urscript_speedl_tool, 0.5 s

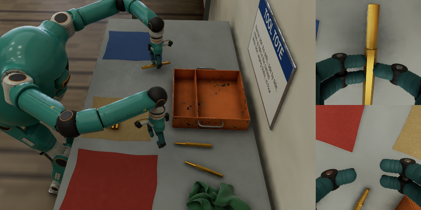R -5 962 756, -1 100 0, -36 0 93, 28, tips 0 -23 130, 12 22 131, -12 22 131. L -7 987 1258, 0 100 -1, 28 -1 -96, 8, tips 0 14 130, 12 -11 131, -12 -11 131. Base. Camera 1022, 0 71 70, 100 0 0

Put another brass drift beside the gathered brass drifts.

speedl(in_tool([0.000, 0.000, 0.000, 0.00, 0.00, 0.00]), a=5) # right
rq_move(198) # right
set_thumb([0.000, 0.000, 0.000]) # right
set_index([0.000, 0.000, 0.000]) # right
set_middle([0.000, 0.000, 0.000]) # right
speedl(in_tool([-0.116, 0.082, -0.003, 0.01, -0.01, -0.53]), a=5) # left
rq_move(255) # left
set_thumb([0.000, 0.000, 0.000]) # left
set_index([0.000, 0.000, 0.000]) # left
set_middle([0.000, 0.000, 0.000]) # left
set_base([0.000, 0.000, 0.000])
